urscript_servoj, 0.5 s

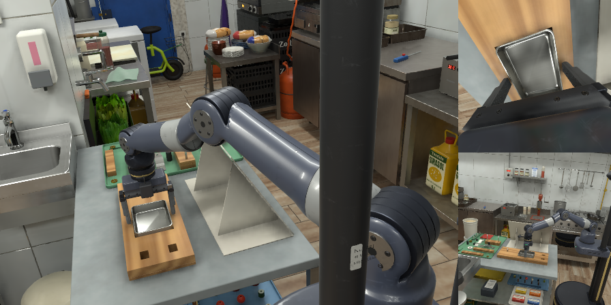R joints -30 76 31 0 73 31, 631 333 910, 0 0 -100, -2 -100 0, 110. Torso joints 585. Base. Camera -398 360 1556, 87 -22 -43, -29 -95 -8
servoj([-0.5265, 1.3194, 0.5445, 0.0009, 1.2722, 0.5425])
rq_move(0)
set_torso([0.585])
set_base([0.000, 0.000, 0.0000])

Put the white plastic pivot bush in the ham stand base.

servoj([-0.5272, 1.2918, 0.5435, 0.0009, 1.3007, 0.5430])
